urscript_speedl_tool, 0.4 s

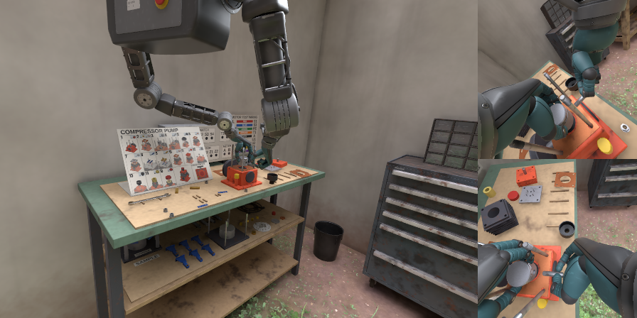R 87 303 1101, -70 70 14, 68 61 40, 0, tips 17 35 107, 19 55 108, 6 44 64, -10 43 57. L 40 285 1153, 2 100 3, -84 3 -54, 40, tips 15 -19 124, 24 -74 125, 6 -74 125, -10 -43 56. Base. Camera 425, 2 24 97, 100 -6 0

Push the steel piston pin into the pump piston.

speedl(in_tool([0.019, -0.001, 0.017, 0.00, 0.00, 0.00]), a=5) # right
rq_move(254) # right
set_thumb([0.000, -0.004, 0.001]) # right
set_index([-0.001, 0.003, 0.001]) # right
set_middle([0.000, 0.000, 0.005]) # right
set_ring([0.000, -0.004, 0.006]) # right
speedl(in_tool([0.000, 0.000, 0.000, 0.00, 0.00, 0.00]), a=5) # left
rq_move(188) # left
set_thumb([0.000, 0.000, 0.000]) # left
set_index([0.000, 0.000, 0.000]) # left
set_middle([0.000, 0.000, 0.000]) # left
set_ring([0.000, 0.000, 0.000]) # left
set_base([0.000, 0.000, 0.000])
